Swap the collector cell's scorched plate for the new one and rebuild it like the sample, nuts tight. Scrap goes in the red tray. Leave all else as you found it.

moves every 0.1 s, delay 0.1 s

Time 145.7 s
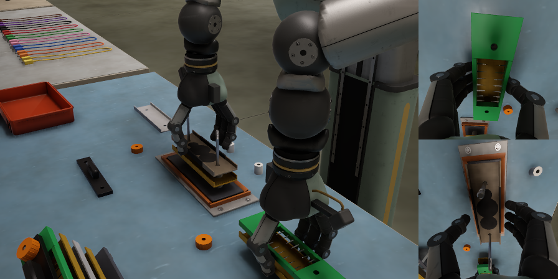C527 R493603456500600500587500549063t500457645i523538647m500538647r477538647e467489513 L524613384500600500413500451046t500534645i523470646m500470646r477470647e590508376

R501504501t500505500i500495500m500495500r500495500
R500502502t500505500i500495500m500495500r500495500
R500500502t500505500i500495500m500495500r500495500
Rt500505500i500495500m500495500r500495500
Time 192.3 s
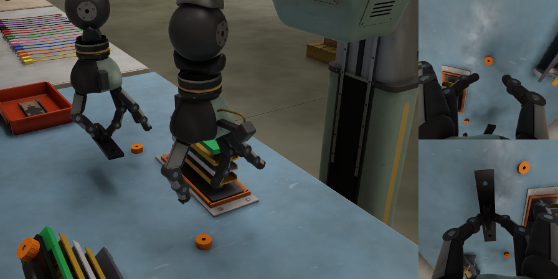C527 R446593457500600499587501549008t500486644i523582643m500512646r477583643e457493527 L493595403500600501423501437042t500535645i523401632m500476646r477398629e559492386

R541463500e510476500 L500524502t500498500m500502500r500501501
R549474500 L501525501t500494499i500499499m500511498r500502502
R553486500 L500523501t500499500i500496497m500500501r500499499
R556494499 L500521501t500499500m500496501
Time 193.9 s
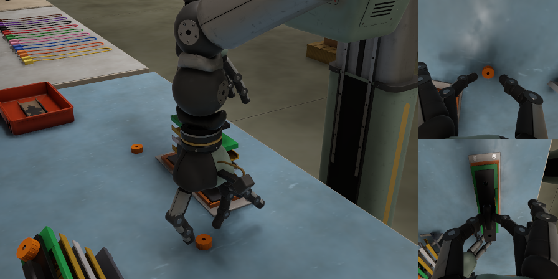C527 R493581456500600500587500549008t500486644i523578645m500512646r477583643e464484520 L493613403500600501423500437040t500530645i523397629m500472647r477399631e554502385

L500498502
L500498502
hold
hold
R501503500
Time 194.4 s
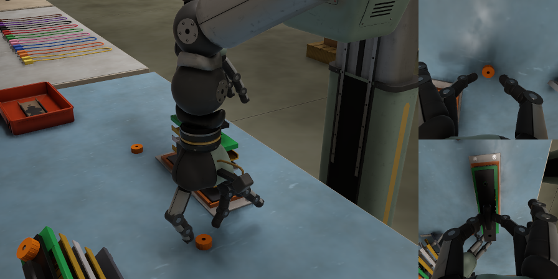C527 R492581456500600500587500549008t500486644i523578645m500512646r477583643e464484520 L493613403500600501423500437040t500530645i523397629m500472647r477399631e554502385

R501507499500499500500
R500507500
R500505501
R501505502
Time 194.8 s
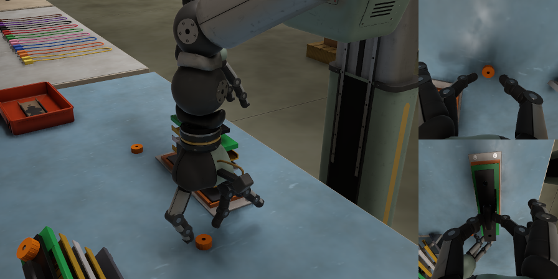C527 R492584455500600500587500550008t500486644i523578645m500512646r477583643e464486519 L493613403500600501423500437040t500530645i523397629m500472647r477399631e554502385

R501505502
hold
hold
hold
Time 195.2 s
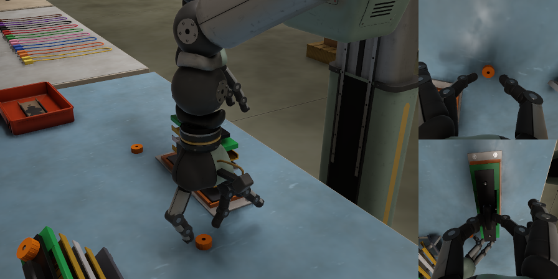C527 R493586455500600500587500550008t500486644i523578645m500512646r477583643e464487519 L493613403500600501423500437040t500530645i523397629m500472647r477399631e554502385

R500503501
R500507501
R500507502
R501504502
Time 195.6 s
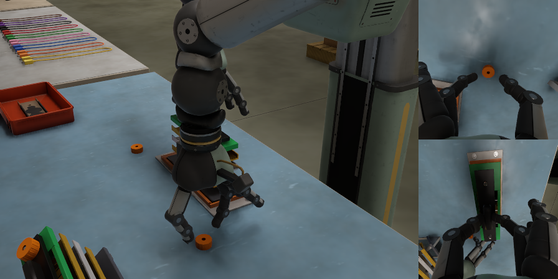C527 R492588455500600500587500550008t500486644i523578645m500512646r477583643e464488518 L493613403500600501423500437040t500530645i523397629m500472647r477399631e554502385

R501502502
hold
hold
hold
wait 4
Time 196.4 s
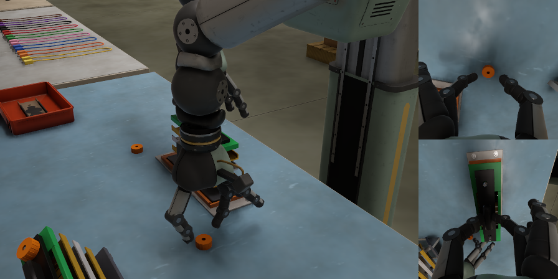C527 R492589455500600500587500550008t500486644i523578645m500512646r477583643e464489518 L493613403500600501423500437040t500530645i523397629m500472647r477399631e554502385

hold
hold
hold
hold
Rt500509497m500487495r500499500 L501507501t500499500m500502500r500498498
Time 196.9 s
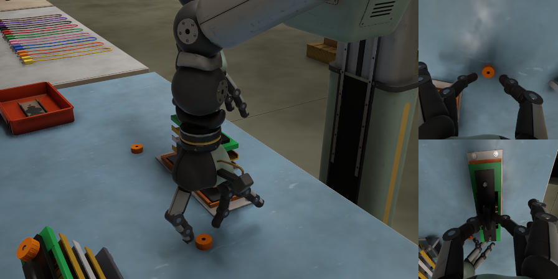C527 R492589455500600500587500550008t500486644i523578645m500512646r477583643e464489518 L493613403500600501423500437040t500530645i523397629m500472647r477399631e554502385

R501500501500499500500t500503499m500495499 L502514501t500495500m500506500e497517499
Rt500499500m500501500r500501500e502498498 L502512501499500500500e499517498
Rr500501500 L501507501m500506500e499509499
Rt500499500 Lt500496500m500506499e497503501
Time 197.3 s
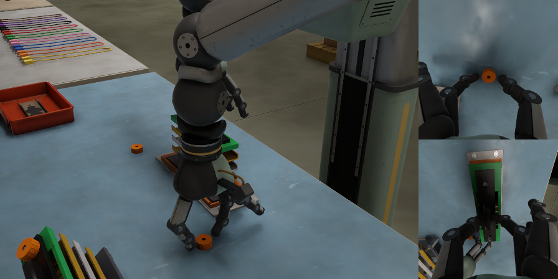C527 R492589455500600500586500550010t500485645i523578645m500513646r477582643e464488518 L493618403500600500423500437033t500527645i523397629m500477647r477400631e554507385

R500498502t500499500m500501500 Lt500496500m500506499
R500489502t500497500m500503500 Lt500496500m500505500
R500479502500499500500t500492500i500508496m500508500r500506496 Lt500496500m500504500
R498474504500494500500t500489500i500514492m500511500r500513491 Lt500499499m500503499r500498498
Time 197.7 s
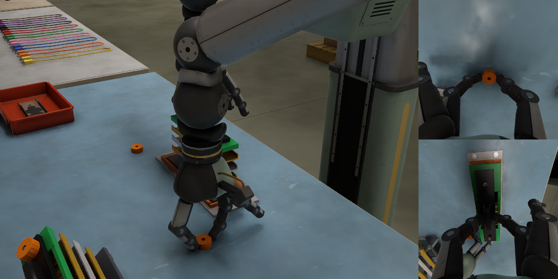C527 R492587456500600500586500550014t500483645i523578645m500515646r477583644e464487518 L493619403500600500423500437023t500523645i523397629m500482646r477400631e554507385

R493475507500486500500t500489500i500519488m500511500r500514490 Lt500494498i500503503m500510496r500500499
R485484513500472500500i500513491r500512491 Lt500489496i500506505m500517493r500503503
R478494519500458500500i500511492r500509493 L500498501t500488496i500506505m500518493r500506504
R473499523500450500500i500507495e495486524 L500489502t500488496i500506505r500506505
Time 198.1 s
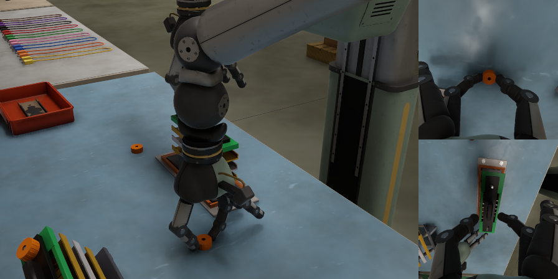C527 R489577458500600500572500569036t500472645i523595635m500526646r477596634e464480524 L494619403500600500423500437020t500522644i523400631m500484646r477402633e554507385

R471500525499446501500e496484526 L500478502t500488496i500506505r500507505
R473499525499445501500i500502498 L501465501i500506505m500517493r500507504
R472499525500444501500r500501499 L501454501i500506504r500506504
R472499524500445501500 L501450502i500504503r500505503
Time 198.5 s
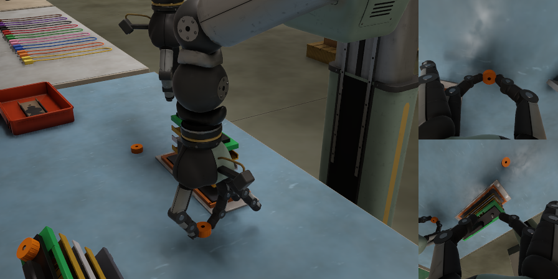C527 R477578468500600500501500600039t500471645i523601631m500527646r477602630e462474535 L493610403500600500423500436020t500521644i523407637m500484646r477410639e556502384

R471500525500443501500i500503497 L500448503500499500500i500503502r500506503e507469505
R472500525500444501500 L501450510500495500500i500503502r500504502e504469508
R473502524500446501500 L503454519500489499500i500501501r500503502e503476507
R475513522500451500500e492506514 L505464531500481499500i500501500r500503502e498480508
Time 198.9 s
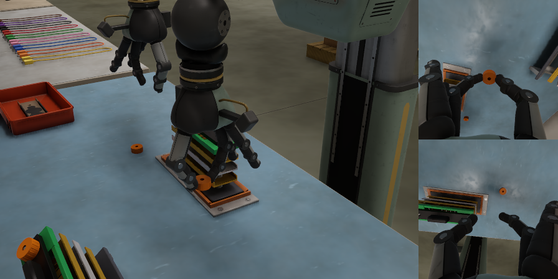C527 R464578478500600500427500568039t500470645i523601631m500527646r477602629e461469546 L494588405499600500425499434020t500521644i523411640m500484646r477417643e561490386

R479525519500458500500e488516507 L507477542500475500500e493478511
R486540513500473501500 L507490548500471500500i500499500r500500499e488482513
R493549506500486501500e484534490 L508496551501468500500e484491511
R498552502e482543489 L508499549501470500500r500500499e482498509
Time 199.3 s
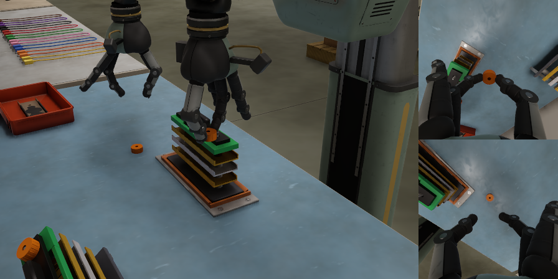C527 R455588486500600500401500514039t500470645i523601631m500527646r477602629e457474549 L496577421500600499452499412020t500521644i523415643m500484646r477420645e559481390

R500551501 L508500545501472500500i500499499r500503501e480500510
R501538501 L506500534501478500500i500502501
R502526501 L505499523500485500500i500504502
R502513500 L503499511500492500500
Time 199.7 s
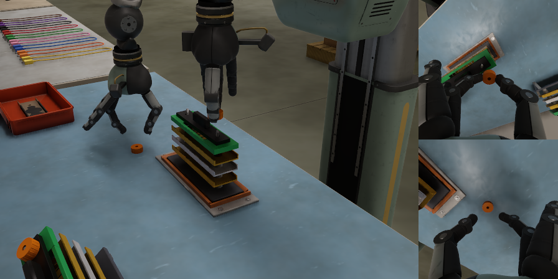C527 R454609487501600500400500510039t500470645i523601631m500527646r477602629e451489544 L499577440500600500490500400020t500521644i523413641m500484646r477421644e552480394

L502499504501498500500i500504502
Li500504502
hold
hold
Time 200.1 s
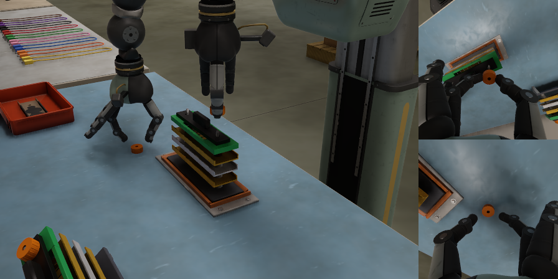C527 R455613486500600500401500510039t500470645i523601631m500527646r477602629e451491544 L500577443500600500497500400020t500521644i523417643m500484646r477422645e551480395

Li500503501
L500504501
L500511501
L500516501
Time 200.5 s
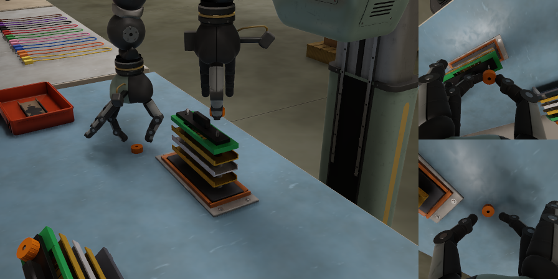C527 R455613486500600500401500510039t500470645i523601631m500527646r477602629e451491544 L500579443500600500497500400020t500521644i523421645m500484646r477422645e550481394

L501517501
L501513501
L501509501
L501506501
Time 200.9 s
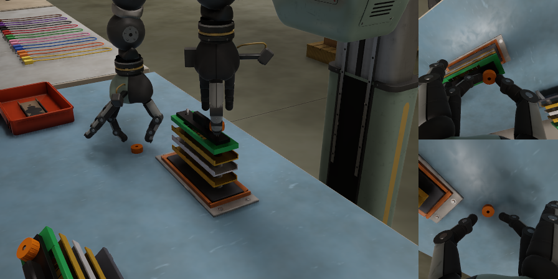C527 R455613486500600500401500510039t500470645i523601631m500527646r477602629e451491544 L500585443500600500497500400020t500521644i523421645m500484646r477422645e548485394

L501505501
L501504500
hold
hold
